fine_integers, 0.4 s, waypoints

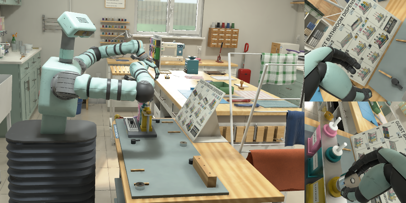R 446 96 192, 1 -1 -100, 71 70 0, 28, tips 12 18 104, 20 58 105, 5 59 105. L 500 317 274, 1 -1 -100, -94 34 -1, 41, tips 13 -13 104, 20 -66 106, 6 -66 105. Base. Camera 156 -1682 631, 17 96 -24, 99 -17 5
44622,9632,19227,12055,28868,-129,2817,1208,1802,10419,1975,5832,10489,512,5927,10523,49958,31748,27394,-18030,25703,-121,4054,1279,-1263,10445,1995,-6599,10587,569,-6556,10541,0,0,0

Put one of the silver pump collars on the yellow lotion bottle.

44630,9663,18824,12059,28874,-132,1395,1367,3355,10043,1883,5181,10363,503,5140,10285,49978,31738,27390,-17913,25754,-112,4052,1266,-1275,10445,1992,-6604,10584,567,-6562,10537,-7,9,2
